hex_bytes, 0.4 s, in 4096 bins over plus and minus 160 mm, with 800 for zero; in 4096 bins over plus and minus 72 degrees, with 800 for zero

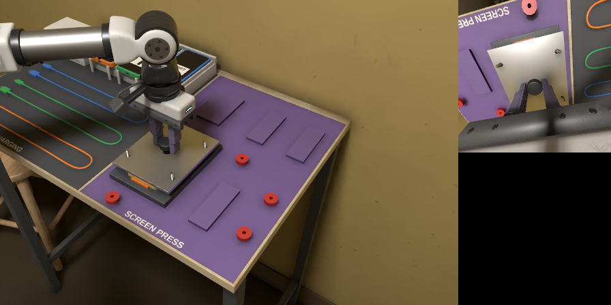R -105 563 612, -1 100 1, -84 -1 54, 29. Base. Camera 1471, 2 69 72, 100 -3 0

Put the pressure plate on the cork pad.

7FF80180C8047FD800A24800800800
